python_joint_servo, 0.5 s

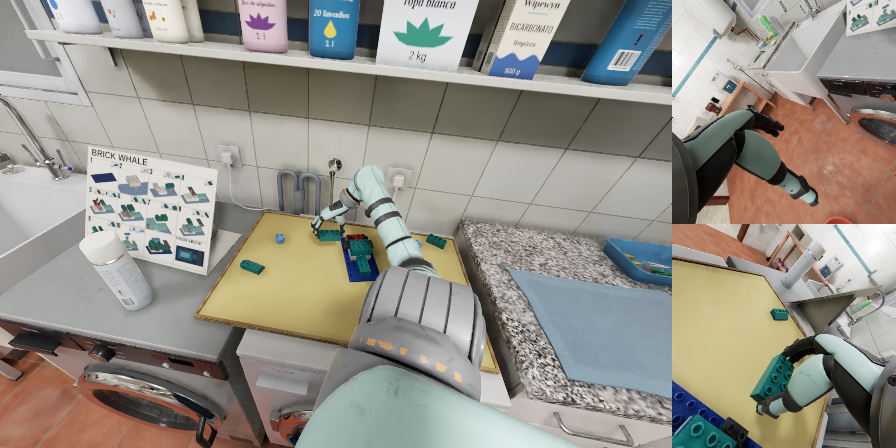R joints -2 49 50 82 116 -123 -20, 294 -617 941, 0 0 -100, 86 51 0, 59, tips 13 2 105, 20 73 105, 5 74 105. L joints 76 55 -53 106 90 -105 97, 540 148 1095, 0 0 -100, -100 0 0, 81, tips 13 10 103, 18 -89 104, 3 -90 105. Torso joints 291. Base. Head -66 36. Camera 69 -81 1433, 28 -74 -61, -91 -41 7
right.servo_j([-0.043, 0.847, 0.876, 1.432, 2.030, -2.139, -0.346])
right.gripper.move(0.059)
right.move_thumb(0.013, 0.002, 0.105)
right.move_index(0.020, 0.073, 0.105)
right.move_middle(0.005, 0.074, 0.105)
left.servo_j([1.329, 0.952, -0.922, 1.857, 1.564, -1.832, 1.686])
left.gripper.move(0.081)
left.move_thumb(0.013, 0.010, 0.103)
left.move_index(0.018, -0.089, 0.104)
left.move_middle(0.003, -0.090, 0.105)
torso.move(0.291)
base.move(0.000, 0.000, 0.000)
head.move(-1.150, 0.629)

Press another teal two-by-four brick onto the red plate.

right.servo_j([-0.043, 1.004, 1.003, 1.008, 2.092, -2.267, -0.616])
right.gripper.move(0.044)
right.move_thumb(0.014, 0.016, 0.105)
right.move_index(0.019, 0.065, 0.105)
right.move_middle(0.005, 0.068, 0.104)
left.servo_j([1.329, 0.953, -0.921, 1.855, 1.565, -1.831, 1.683])
